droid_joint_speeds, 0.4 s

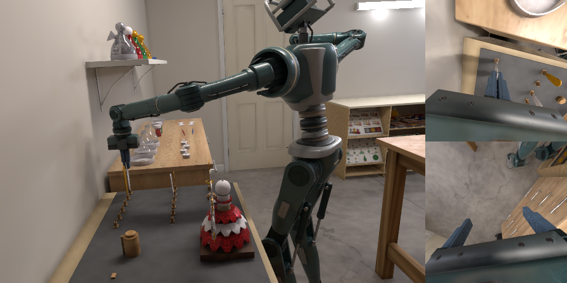R joints 42 119 -24 130 -60 92 -156, 248 -397 1186, 0 0 -100, 0 100 0, 110. L joints 67 61 -73 48 -96 79 -59, 489 581 930, 1 0 -100, -71 -71 -1, 2. Torso joints 481. Base. Camera -484 1193 1306, 63 -73 -26, -77 -64 -5

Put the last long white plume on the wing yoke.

[0.01, 0.00, -0.01, 0.00, 0.00, 0.00, 0.00, 0.00, 0.04, 0.04, 0.00, 0.06, -0.01, 0.05, 0.03, 1.00, 0.000, 0.000, 0.000, 0.000]
